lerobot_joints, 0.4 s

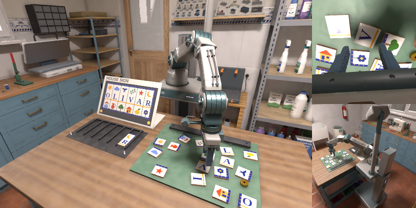R joints -38 63 -15 60 16 59 91, 634 349 75, 0 0 -100, -93 -38 0, 56. Torso joints 603. Base. Camera 1148 423 531, -79 -44 -43, -47 88 -3
{"j1.pos": -38.3, "j2.pos": 62.6, "j3.pos": -15.1, "j4.pos": 59.8, "j5.pos": 15.8, "j6.pos": 59.3, "j7.pos": 90.8, "grip.pos": 51, "t1.pos": 603.1, "forward.pos": 0.0, "left.pos": 0.0, "turn_left.pos": 0.0}

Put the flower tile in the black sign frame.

{"j1.pos": -42.2, "j2.pos": 69.4, "j3.pos": -17.0, "j4.pos": 48.8, "j5.pos": 18.0, "j6.pos": 63.4, "j7.pos": 105.9, "grip.pos": 51, "t1.pos": 603.1, "forward.pos": 0.2, "left.pos": 0.0, "turn_left.pos": 0.0}
